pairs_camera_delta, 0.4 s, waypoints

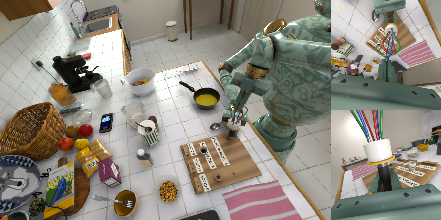R 318 112 718, -37 74 -56, -91 -19 36, 23. L 274 -14 563, -17 83 53, 69 48 -53, 3. Base. Camera 736, -16 -64 -75

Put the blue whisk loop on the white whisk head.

R: position x=+0 y=+0 z=+0 grip=-23 | L: position x=+2 y=+3 z=+4 rotation rx=-0.4 ry=-0.1 rz=+0.2 grip=+1 | base forward=+0 left=+0 turn_left=+0.0
